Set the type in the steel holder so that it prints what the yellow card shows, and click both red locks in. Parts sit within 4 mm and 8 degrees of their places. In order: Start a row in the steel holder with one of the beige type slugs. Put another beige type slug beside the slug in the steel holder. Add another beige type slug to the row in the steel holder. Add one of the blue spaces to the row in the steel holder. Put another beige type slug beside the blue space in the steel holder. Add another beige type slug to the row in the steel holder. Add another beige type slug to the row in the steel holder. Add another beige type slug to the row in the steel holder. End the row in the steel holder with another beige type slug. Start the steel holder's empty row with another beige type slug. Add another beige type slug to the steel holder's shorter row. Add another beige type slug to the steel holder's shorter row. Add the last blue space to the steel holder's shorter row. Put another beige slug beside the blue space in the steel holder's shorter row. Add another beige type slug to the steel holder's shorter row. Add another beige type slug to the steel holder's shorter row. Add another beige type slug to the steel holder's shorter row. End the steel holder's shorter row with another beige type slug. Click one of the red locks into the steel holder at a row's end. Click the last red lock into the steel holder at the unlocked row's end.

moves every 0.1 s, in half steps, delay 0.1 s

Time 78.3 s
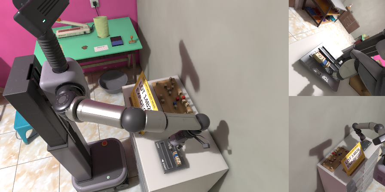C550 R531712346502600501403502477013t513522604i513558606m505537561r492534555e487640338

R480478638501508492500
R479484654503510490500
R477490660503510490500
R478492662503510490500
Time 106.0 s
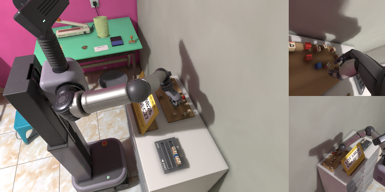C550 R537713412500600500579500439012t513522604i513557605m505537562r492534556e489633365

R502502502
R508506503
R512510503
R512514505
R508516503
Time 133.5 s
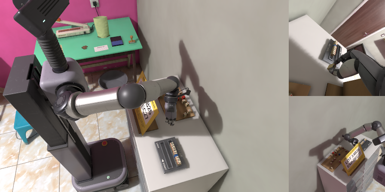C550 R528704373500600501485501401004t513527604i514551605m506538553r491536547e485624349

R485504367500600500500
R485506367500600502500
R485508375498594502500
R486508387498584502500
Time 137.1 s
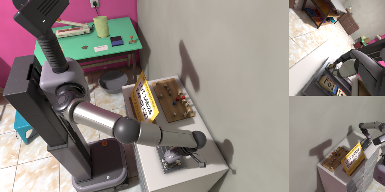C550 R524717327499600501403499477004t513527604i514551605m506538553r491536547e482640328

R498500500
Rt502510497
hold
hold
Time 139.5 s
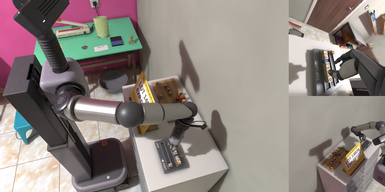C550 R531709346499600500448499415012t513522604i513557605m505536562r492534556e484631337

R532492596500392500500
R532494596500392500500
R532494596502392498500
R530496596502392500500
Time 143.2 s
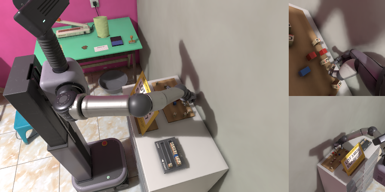C550 R556718416500600500583500556012t513522604i513557605m505536562r492534556e491641355

Ri500495500
Rt500504500i501495500
Ri501495500
Rt499500500i500498499
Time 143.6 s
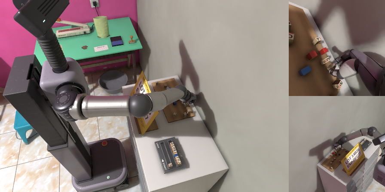C550 R556719416500600500583500556006t513526604i513552606m505536562r492534556e491642355

Rt500504499i500494498m500500499r500500499
Rt501509497i501491496m500500497r500500497
R498496502t501510497
R498488502t501511497i501491497
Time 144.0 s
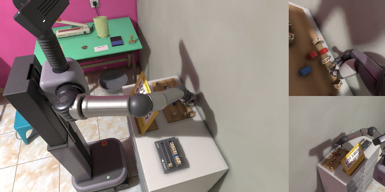C550 R556719416500600500583500556005t513526604i513550605m505537562r492534555e491642355

R498476502t501510497m500500497r500500498
R496458502r500500498
R496444496500504500500r500500498
R488440477500526500500m500500497r500500498
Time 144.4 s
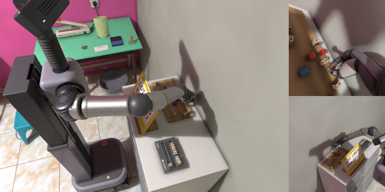C550 R556717417500600500583500556004t513527604i513550605m505537558r492534552e490640354

R478446454500552500500
R470458432498580500500r500500498
R465468419498598500500m500500498r500501498
R462476411500608498500
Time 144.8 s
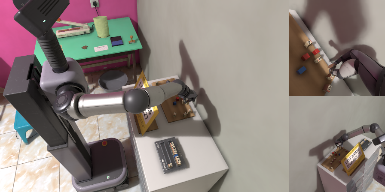C550 R554708411499600500593501536004t513527604i513550605m505537556r492534550e488630352

R462482407500612498500
R462486405500612498500m500501498r500501499
R462488403498612500500
R462490405498612500500
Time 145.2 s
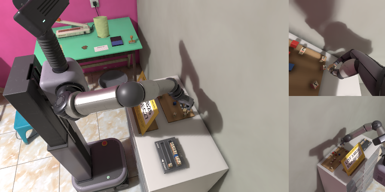C550 R548705396500600501597501476004t513527604i513550605m505537554r492535548e484621351

R460492405498614500500
R460496405498614500500
R458496405498614502500
R460498405498614502500
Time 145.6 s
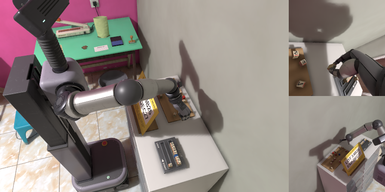C550 R542704380501600501565500424005t513527604i513550605m505538553r492535547e483619351

R458498407498612502500
R458500407498612502500
R458502407500612502500
R460502405500612502500
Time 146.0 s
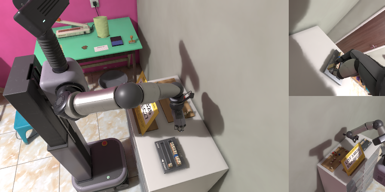C550 R536704365501600500507500400005t513527604i513550605m505538553r492535547e483621348

R460502407500612502500
R460504407498612502500
R460506409498610502500
R465508415498600500500
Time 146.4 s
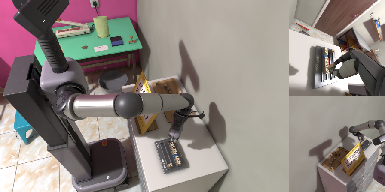C550 R530704349500600501447501415005t513527604i513550605m505538553r492535547e483625341

R468510426500588500500
R473510440500572500500
R478510454500556502500
R485508467498540500500
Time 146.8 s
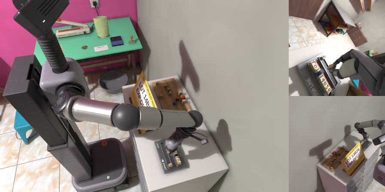C550 R525706335500600500410500457005t513527604i513550605m505538553r492535547e481630331

R488508479498528500500
R493506487500518500500
R493506491500512500500
R496504494
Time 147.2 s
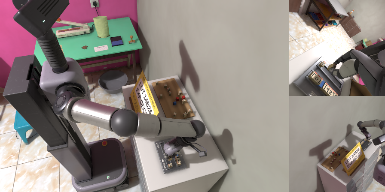C550 R523708331500600500404500472005t513527604i513550605m505538553r492535547e480631329

R496504498
hold
R498500502
hold
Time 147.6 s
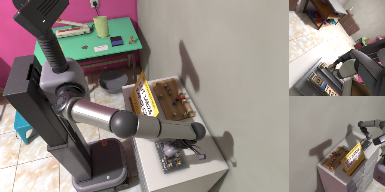C550 R523709331500600500403500474005t513527604i513550605m505538553r492535547e480632329

hold
R498504502
R498512500500502502500
R498520500
R498524500
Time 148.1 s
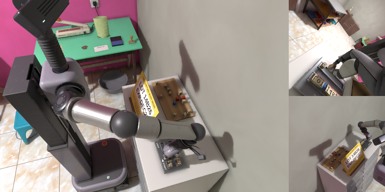C550 R523710331499600500403499475005t513527604i513550605m505538553r492535547e481632329

R498526500
R498524500
R498520502
R498516502
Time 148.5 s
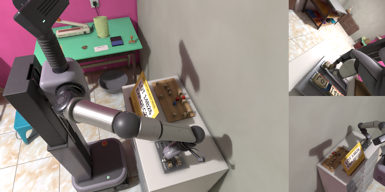C550 R523714330499600500403499475005t513527604i513550605m505538553r492535547e482635330

R500512500
R500510498
hold
R500502498
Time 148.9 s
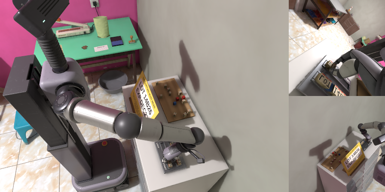C550 R523717330499600500403499475005t513527604i513550605m505538553r492535547e482637330

R500500498
hold
R498500500
hold
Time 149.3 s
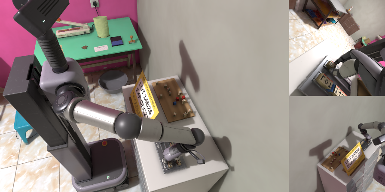C550 R523717330499600500403499475005t513527604i513550605m505538553r492535547e483637330

R498500500
hold
hold
Rt502507498i501493498r500501499
Rt500502499i500498499r500501500
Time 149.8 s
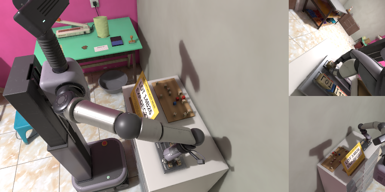C550 R523717330499600500403499475005t513527604i513551605m505538553r492536547e483637330

Rt500499500i500501500r500499500
Rt500498500i500502500r500499501
Rt500497500i500503500
Rt500497500i500503500
Ri500503500
Rm500500502r500499503
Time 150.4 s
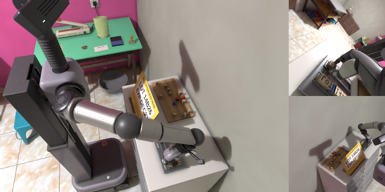C550 R523717329499600500403499475010t513524604i513554605m505538553r492535548e483637330

Ri500502500m500499506r500499505
R498488502t500499500m500499507r500499505
R498478504500498500500m500499504r500500505
R502468518500486500500m500500502r500500503
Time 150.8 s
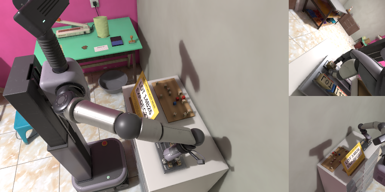C550 R523717329499600500403499475012t513523604i513557605m505537557r492534552e483637330

R505462536500470500500m500500502
R511466561500448500500r500500501
R517470581498428500500m500500502
R521478603498410500500m500500502
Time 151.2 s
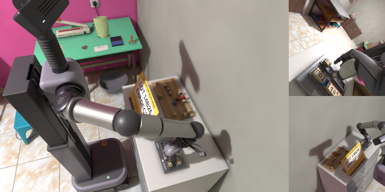C550 R524711335499600500409499458012t513522604i513557605m505537560r492534555e483632334

R524482614500398500500
R525486624500392500500
R527488626500390500500
R527490628502388500500
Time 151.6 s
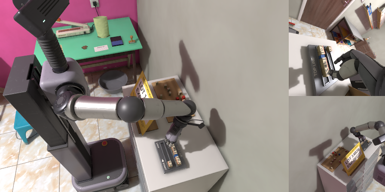C550 R528709351499600499440499420012t513522604i513557605m505536562r492534555e485628342

R527494626502388500500
R525494626502388500500
R525496626500388498500
R525496628500388498500
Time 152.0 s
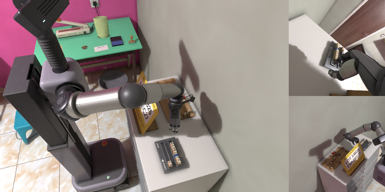C550 R533708371499600499498499400012t513522604i513557605m505536562r492534555e486624353

R527498628500388498500
R527498628502388500500
R527500626502388500500
R527502626502388500500
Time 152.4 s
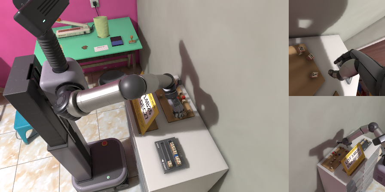C550 R538708392500600499558499418012t513522604i513557605m505536562r492534555e485623361

R527504626502388500500
R527504626502388500500
R527506624502390500500
R526508612502398500500
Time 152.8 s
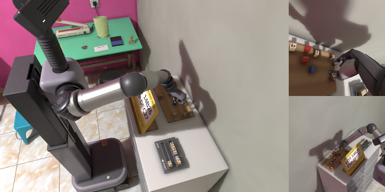C550 R542709412499600499595500468012t513522604i513557605m505536562r492534555e486624365

R522510598502410498500
R519510579502428498500
R515508563502444498500
R510508545502460500500
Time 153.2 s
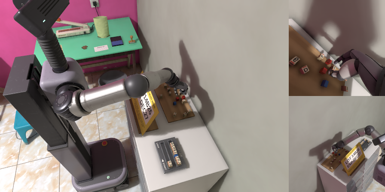C550 R546710429500600499598501521012t513522604i513557605m505536562r492534555e488630368

R507508532502472500500
R504508520502482500500
R501506514502488500500
R501506508
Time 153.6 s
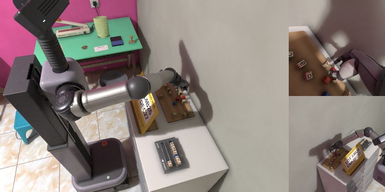C550 R548712435500600500592500539012t513522604i513557605m505536562r492534555e489634370

hold
hold
hold
hold
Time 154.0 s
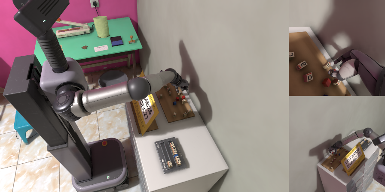C550 R548713436500600500591500542012t513522604i513557605m505536562r492534555e489635370

R499502506
R501506510
R501510514
R501514516500502500500
R501516512
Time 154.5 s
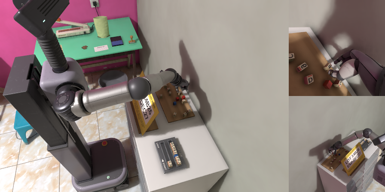C550 R548714438500600500591500542012t513522604i513557605m505536562r492534555e489636371

R501516508
R500518504
R498518502
R498516500
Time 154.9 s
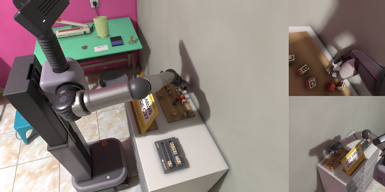C550 R549717439499600500591500541012t513522604i513557605m505536562r492534555e490639373

R498512500t500503500i500496500
hold
Ri500496500
Rt500503501i500495500
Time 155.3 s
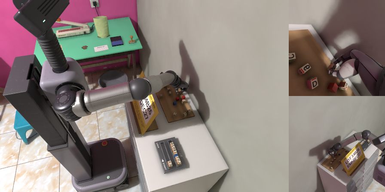C550 R549719439499600500591500541008t513524604i513554605m505536562r492534555e490640374

Ri500495500
Rt500503500i500495500
Ri500497499
Rt500507498i501494498m500500499r500500499
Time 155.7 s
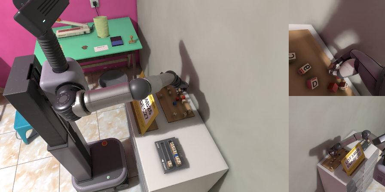C550 R549719439500600500591500541006t513525605i513551606m505536562r492534555e490640374

R498496500t501510496i502491496m500500497r500500497
R498488500t501510497
R498476500t501511497i502490497m500500497
R498460500i501490497m500500497r500500498
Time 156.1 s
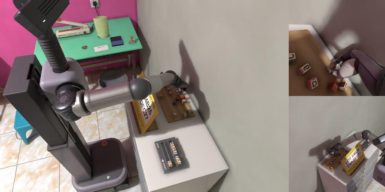C550 R549719439499600500591500541004t513527604i514550605m505537559r492534553e490640374

R496446496498504498500r500500498
R490442473498526500500m500500497r500500498
R484444447500550500500
R475456418500576500500m500500498r500500498
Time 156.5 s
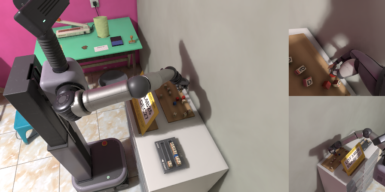C550 R548711437500600500594500534004t513527604i513550605m505537556r492534551e489635372

R471466398500592500500m500500498
R470476386498602500500
R470482382498606500500m500501498r500501498
R468488382498606500500
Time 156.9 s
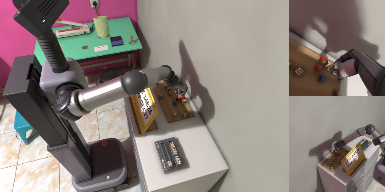C550 R544706421499600501599501485004t513527604i513550605m505537554r492534549e486625368

R468490382498608500500
R468492382498608500500
R468492382498608500500r500501499
R466494382498608500500e498494476
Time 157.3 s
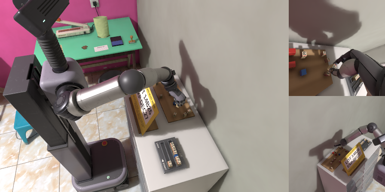C550 R540704402500600501573501432005t513527604i513550605m505538553r492535547e485621365

R466496382498608500500e500498472
R468498382498608500500e501504466
R468498382498606502500e502508458
R468500382498606502500
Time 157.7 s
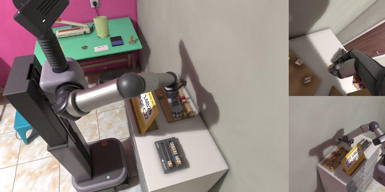C550 R535704383501600501522501403005t513527604i513550605m505538553r492536547e484620360

R466500382498606502500
R466502384498608502500
R466504384500606500500
R468506384500606500500
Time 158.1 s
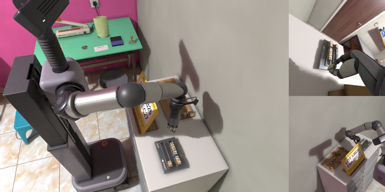C550 R529704361500600501456501410005t513527604i513550605m505538553r492536547e484623348

R468506386500604500500
R471508396498596502500
R472508408498584502500
R478510428498568502500
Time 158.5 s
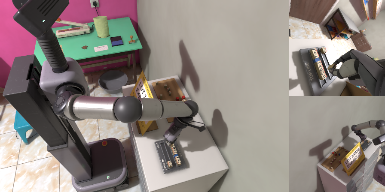C550 R525705345500600501419500442005t513527604i513550605m505538553r492536547e483626339

R481510443500554500500
R487510459500538500500
R492508471500526500500
R495506482498516500500
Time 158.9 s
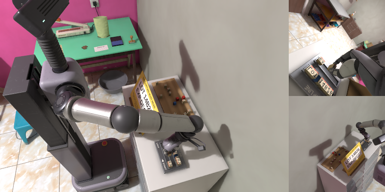C550 R523707336500600501405500468005t513527604i513550605m505538553r492536547e481629332

R495506490498510500500
R496504496500506500500
hold
R498500500
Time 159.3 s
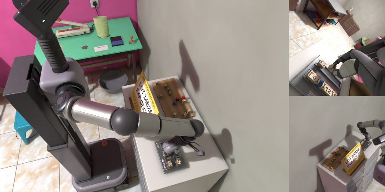C550 R522708334500600500403500474005t513527604i513550605m505538553r492536547e481630330

hold
hold
R498506500498500500500
R498514498496502500500
R498522498
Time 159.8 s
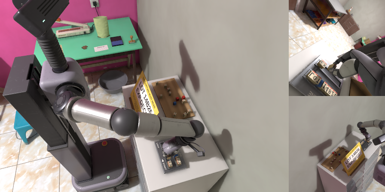C550 R522709333500600500403500474005t513527604i513550605m505538553r492536547e481631330

R498526498
R498524500498500500500
R498524502
R498520502
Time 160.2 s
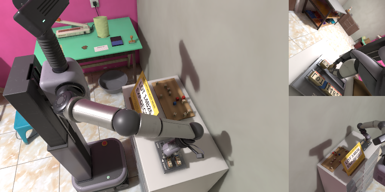C550 R522713333499600499403499475005t513527604i513550605m505538553r492536547e482633331

R498516502
R498512500
R498508498
R498504498
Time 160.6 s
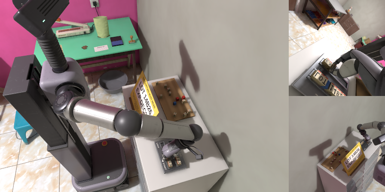C550 R522716333499600498403499475005t513527604i513550605m505538553r492536547e483635332

R500502498
R500502498
hold
R498500500
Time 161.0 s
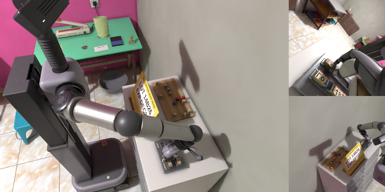C550 R522717332499600498403499475005t513527604i513550605m505538553r492536547e483635332

R498500500
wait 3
R498500500
hold
hold
Rt501505499i501495499
R498500500t501500500i500499500
Rt500498500i500501500
Rt500497500i500503500
R498500500t500497500i500504500
